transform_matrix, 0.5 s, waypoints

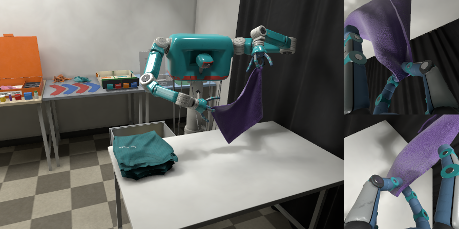R 455 -12 1078, -23 90 -38, 97 23 -3, 0, tips 0 -7 120, 75 0 122, 0 5 119, -75 0 122. L 416 257 1314, 51 -7 -86, -37 88 -30, 0, tips 0 8 120, 83 0 119, 0 -3 118, -75 0 122. Base. Camera 1773 -472 1615, -91 15 -39, 15 99 3
right matrix: -0.059 0.972 -0.228 0.455 0.379 0.233 0.895 -0.012 0.923 -0.034 -0.382 1.078; gripper: 0.000; thumb: 0.000 -0.007 0.120; index: 0.075 0.000 0.122; middle: 0.000 0.005 0.119; ring: -0.075 0.000 0.122
left matrix: -0.775 -0.375 0.509 0.416 -0.472 0.879 -0.072 0.257 -0.420 -0.296 -0.858 1.314; gripper: 0.000; thumb: 0.000 0.008 0.120; index: 0.083 0.000 0.119; middle: 0.000 -0.003 0.118; ring: -0.075 0.000 0.122
base: 0.000 0.000 0.000

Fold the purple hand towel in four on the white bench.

right matrix: -0.096 0.968 -0.232 0.459 0.523 0.247 0.815 -0.017 0.847 -0.043 -0.530 1.087; thumb: 0.000 0.008 0.109; middle: 0.000 -0.018 0.101
left matrix: -0.687 -0.580 0.437 0.410 -0.648 0.761 -0.008 0.277 -0.328 -0.289 -0.899 1.289; thumb: 0.000 -0.008 0.108; index: 0.085 0.000 0.117; middle: 0.000 0.019 0.100
